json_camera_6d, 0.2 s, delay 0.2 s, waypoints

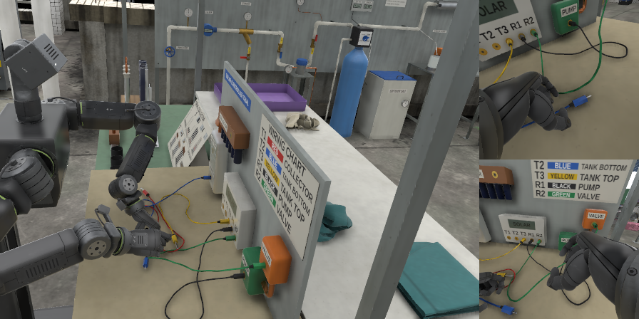R -219 215 1043, 6 37 93, 99 -12 -2, 15, tips 14 20 91, 14 59 91, 6 36 62, -8 34 55, -18 33 50. L -290 274 1253, -14 99 -1, -97 -14 -19, 15, tips 14 -20 91, 14 -59 91, 6 -36 63, -8 -34 55, -18 -33 50. Base. Camera 879, 10 -88 -46
{"right": {"position": [-0.219, 0.215, 1.043], "rotation": [-0.102, -0.923, 0.370, 0.993, -0.116, -0.016], "gripper": 0.015, "thumb": [0.014, 0.020, 0.091], "index": [0.014, 0.059, 0.091], "middle": [0.006, 0.036, 0.062], "ring": [-0.008, 0.034, 0.055], "little": [-0.018, 0.033, 0.050]}, "left": {"position": [-0.290, 0.274, 1.253], "rotation": [0.191, 0.022, -0.981, -0.971, -0.139, -0.193], "gripper": 0.015, "thumb": [0.014, -0.020, 0.091], "index": [0.014, -0.059, 0.091], "middle": [0.006, -0.036, 0.063], "ring": [-0.008, -0.034, 0.055], "little": [-0.018, -0.033, 0.050]}, "base": [0.000, 0.000, 0.000]}

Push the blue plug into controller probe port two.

{"right": {"position": [-0.218, 0.215, 1.043], "rotation": [-0.098, -0.921, 0.376, 0.993, -0.113, -0.018], "gripper": 0.016, "thumb": [0.013, 0.020, 0.090], "index": [0.014, 0.059, 0.092], "middle": [0.006, 0.036, 0.061], "ring": [-0.008, 0.034, 0.055], "little": [-0.018, 0.033, 0.050]}, "left": {"position": [-0.289, 0.292, 1.243], "rotation": [0.196, 0.020, -0.980, -0.971, -0.138, -0.197], "gripper": 0.015, "thumb": [0.015, -0.018, 0.091], "index": [0.014, -0.060, 0.091], "middle": [0.006, -0.036, 0.062], "ring": [-0.008, -0.034, 0.053], "little": [-0.017, -0.032, 0.049]}, "base": [0.000, 0.000, 0.000]}
